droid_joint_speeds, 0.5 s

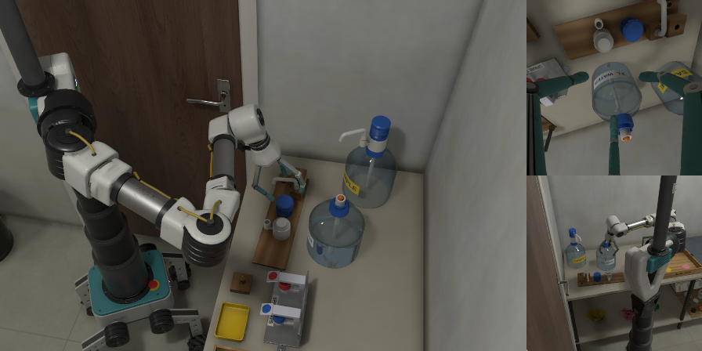R joints 79 55 -91 128 58 -87 61, 554 -217 264, 34 -11 -93, 92 27 30, 89, tips 0 -51 200, 44 25 200, -44 26 200. Torso joints 463. Base. Camera 191 -1153 1531, 19 61 -77, 95 -31 -1

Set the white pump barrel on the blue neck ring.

[-0.37, -0.19, 0.17, -0.50, 0.20, 0.11, 1.62, 0.49, 0.000, 0.000, 0.000, 0.000, 0.000, 0.000, 0.000, 0.000, 0.000, 0.002, 0.000, 0.000, 0.000]
